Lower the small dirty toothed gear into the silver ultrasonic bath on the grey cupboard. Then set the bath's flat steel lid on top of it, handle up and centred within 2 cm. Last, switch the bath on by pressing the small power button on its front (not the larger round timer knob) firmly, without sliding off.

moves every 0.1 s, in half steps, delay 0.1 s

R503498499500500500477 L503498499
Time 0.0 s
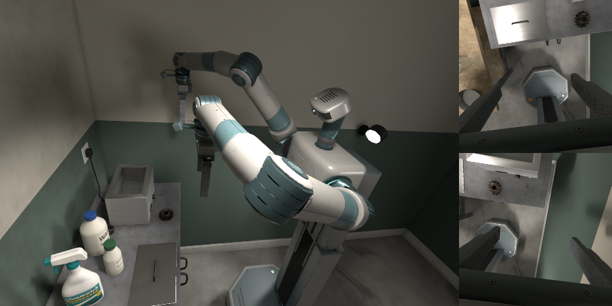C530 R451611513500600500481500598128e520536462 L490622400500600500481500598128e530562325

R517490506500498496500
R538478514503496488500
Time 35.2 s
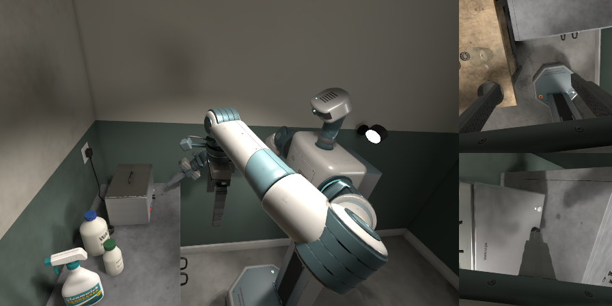C530 R438700487426565486564576513000e542693550 L501620369500600500481500598128e549566300

hold
hold
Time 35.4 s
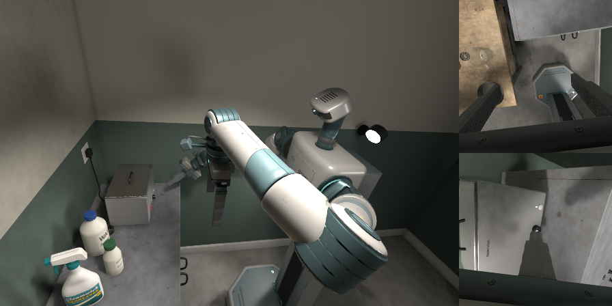C530 R439699487426565485564576513000e542693550 L501620369500600500481500598128e549566300

hold
R502498501500500500540
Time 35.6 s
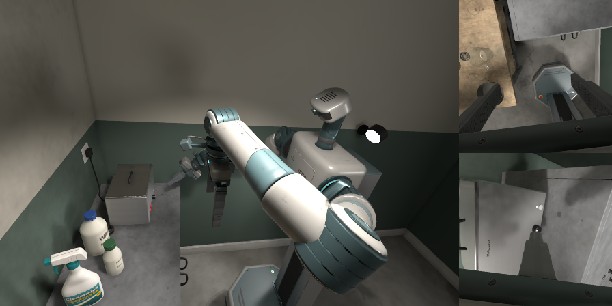C530 R439699486426565485564576513000e542693550 L501620369500600500481500598128e549566300

R502498501500500500540
R502498501500500500540
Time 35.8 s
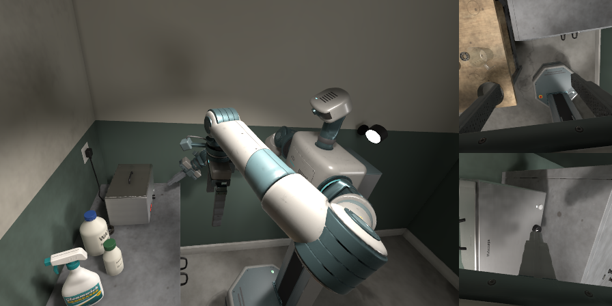C530 R439699486426565485564576513003e542693550 L501620369500600500481500598128e549566300

R503498499500500500540
R503498499500500500540
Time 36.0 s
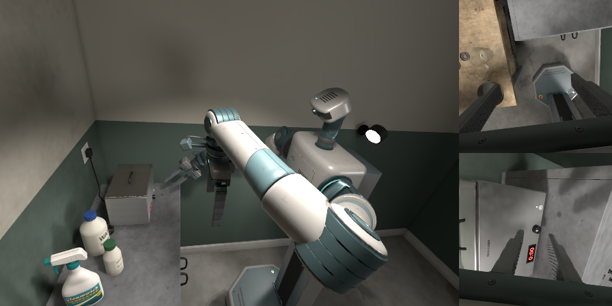C530 R439699487426566485564576513043e542693550 L501620369500600500481500598128e549566300

R503498499500500500540
R503498499500500500540
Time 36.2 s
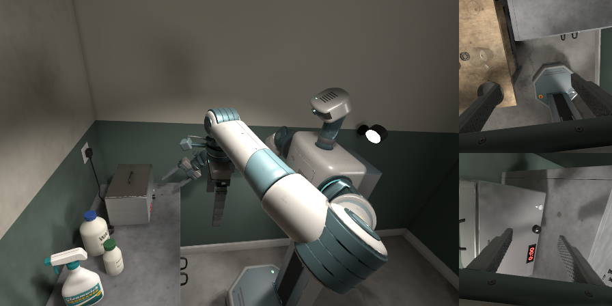C530 R439699487426566485564575513083e542693550 L501620369500600500481500598128e549566300

R503496499500500500516
hold
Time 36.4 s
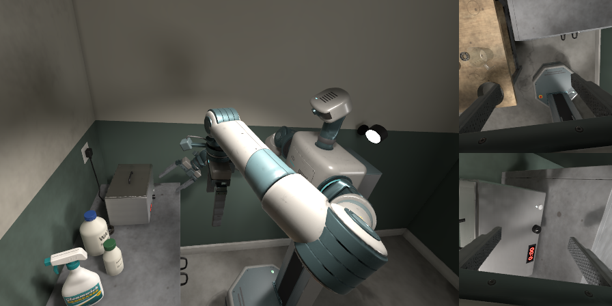C530 R439699486426566485564575513123e542693550 L501620369500600500481500598128e549566300

hold
hold
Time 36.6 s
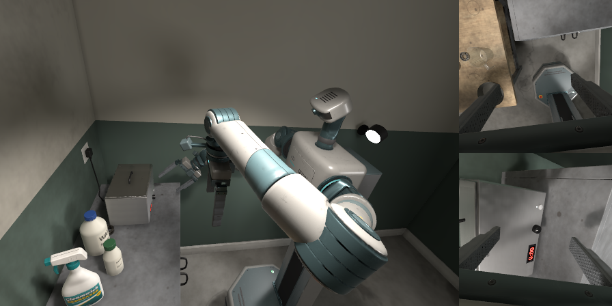C530 R439699486426566485564575513128e542693550 L501620369500600500481500598128e549566300

hold
hold
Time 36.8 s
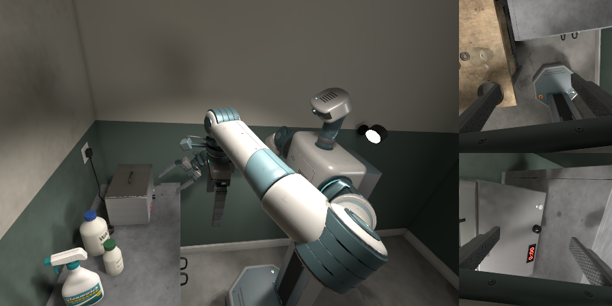C530 R439699486426566485564575513128e542693550 L501620369500600500481500598128e549566300

hold
hold
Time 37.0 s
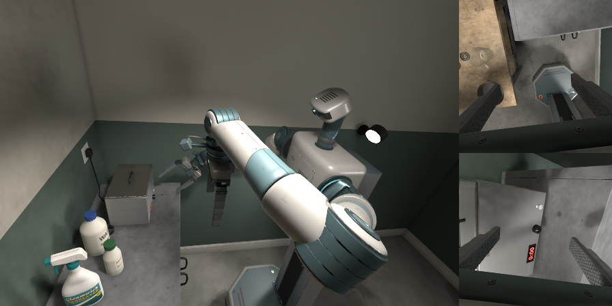C530 R439699486426566485564575513128e542693550 L501620369500600500481500598128e549566300

hold
hold
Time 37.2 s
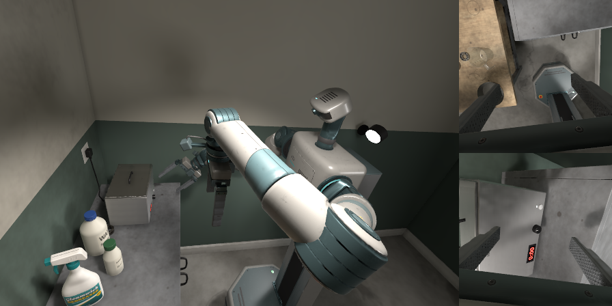C530 R439699486426566485564575513128e542693550 L501620369500600500481500598128e549566300

hold
hold
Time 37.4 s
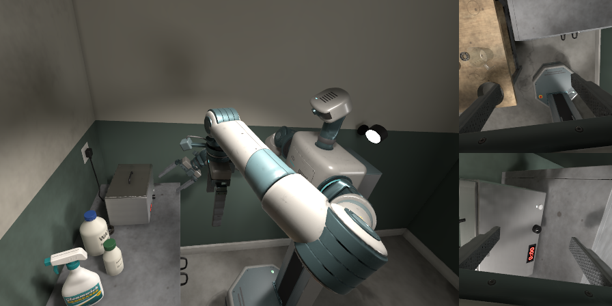C530 R439699486426566485564575513128e542693550 L501620369500600500481500598128e549566300

hold
hold
